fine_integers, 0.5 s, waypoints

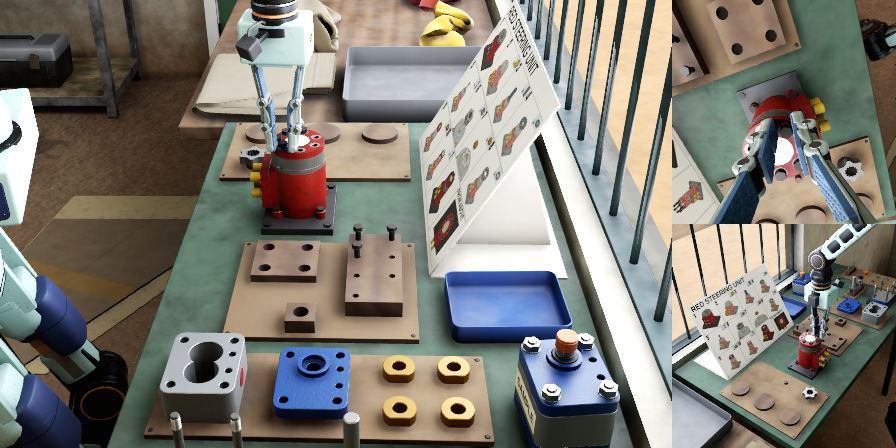R 459 27 970, 0 1 -100, -94 33 1, 19. Base. Camera 314 -1095 1527, 16 83 -53, 98 -21 -2
45910,2661,96972,-18150,25605,162,1874,0,0,0

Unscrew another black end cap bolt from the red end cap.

45843,2695,96955,-16944,26446,161,769,-10,10,0
